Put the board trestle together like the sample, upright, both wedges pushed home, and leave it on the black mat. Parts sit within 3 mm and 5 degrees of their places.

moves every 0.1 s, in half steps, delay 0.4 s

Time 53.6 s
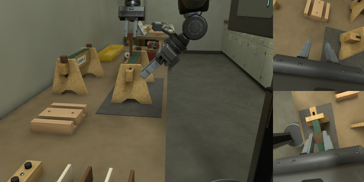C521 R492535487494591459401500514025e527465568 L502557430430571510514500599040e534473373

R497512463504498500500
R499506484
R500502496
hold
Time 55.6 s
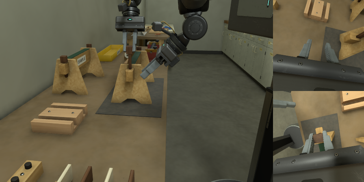C521 R491545468496593465401500513025e520469547 L502557430430571510514500599040e534473373

R501544503499500502500
R501548503
R503546503
R501536503
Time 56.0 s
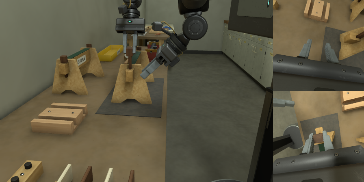C521 R491550468496593465401500512025e520471547 L502557430430571510514500599040e534473373

R501526503502500501500
R502522501
R502520501
R500518500e498504499
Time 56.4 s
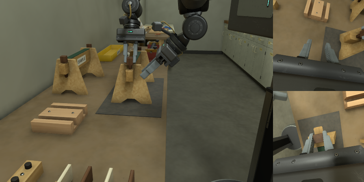C521 R491557469495593464401499512025e519478548 L502557430430571510514500599040e534473373

R501518503
hold
hold
hold
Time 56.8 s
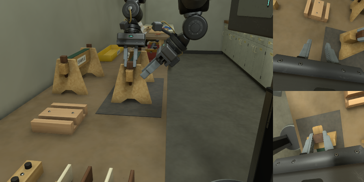C521 R491560469495593465401499512025e519479547 L502557430430571510514500599040e534473373

R499512502
R499506502501500498519
R500504500
R500504500500500500500
hold
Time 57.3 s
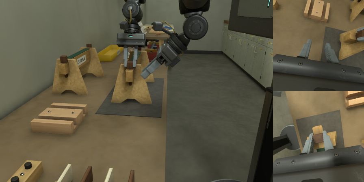C521 R491560469495593465401499512025e519479547 L503557430430571510514500599040e534473373

R502496501
R501486503
R502472505
R501450512
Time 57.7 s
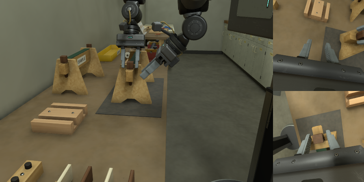C521 R491561469495593465401499512044e519479547 L502557430430571510514500599040e534473373

R503430521500500500512
R506416538
R508416554500500500523e521442549
R509424561
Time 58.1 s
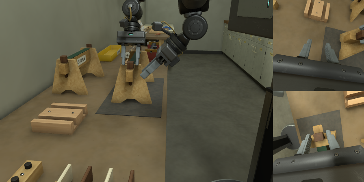C521 R491554471495593465401499512044e520476549 L502557430430571510514500599040e534473373

R508434559500500500510
R507454543
R503472526
R501488512
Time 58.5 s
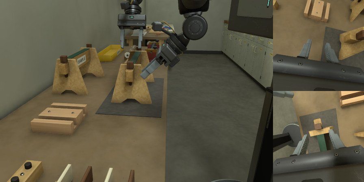C521 R492539480494593465401499513067e524465559 L502557430430571510514500599040e534473373

hold
hold
hold
hold
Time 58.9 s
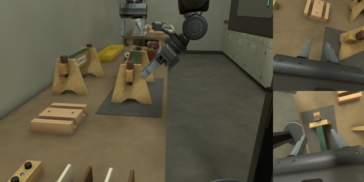C521 R493532486495593465401499512069e527461565 L502557430430571510514500599040e534473373

hold
hold
hold
hold
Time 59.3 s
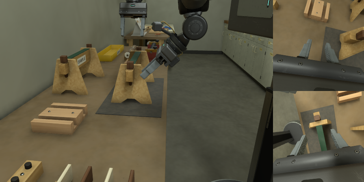C521 R493532486495593465401499512069e527461565 L502557430430571510514500599040e534473373

hold
hold
hold
hold
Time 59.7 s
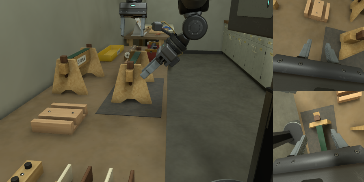C521 R493532486495593465401499513069e527461564 L502557430430571510514500599040e534473373

done
